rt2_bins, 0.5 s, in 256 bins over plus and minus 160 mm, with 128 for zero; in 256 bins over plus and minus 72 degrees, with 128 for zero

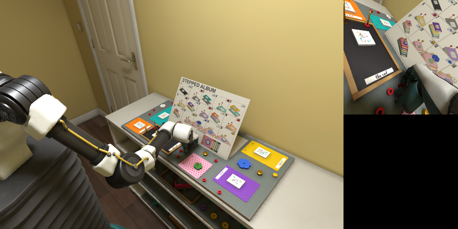R 449 -482 810, 1 0 -100, 100 0 1, 3, tips 18 33 106, 18 59 107, 6 44 68, -10 40 61, -21 40 55. Base. Camera -313 -684 1558, 78 28 -56, 28 -96 -8

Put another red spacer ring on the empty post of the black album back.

0 123 133 152 128 128 127 254 128 128 128 128 128 128 128 128 127 128 129 127 128 129 127 128 128 128
